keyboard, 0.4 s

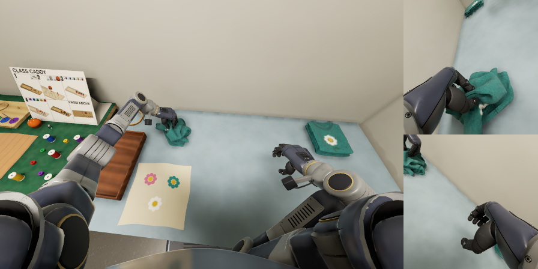R 286 510 229, -1 98 18, -8 -18 98, 44, tips 15 17 124, 21 76 125, 4 76 125, -13 76 122, -28 78 109. L -168 660 516, 3 100 1, -96 3 -29, 5, tips 16 -30 125, 22 -50 126, 7 -51 126, -13 -49 122, -28 -49 109. Base. Head 0 55. Camera 733, 0 82 57, 100 0 0

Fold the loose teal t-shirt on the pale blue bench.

L> d2 r49 s1 i1 q3 l3 x5
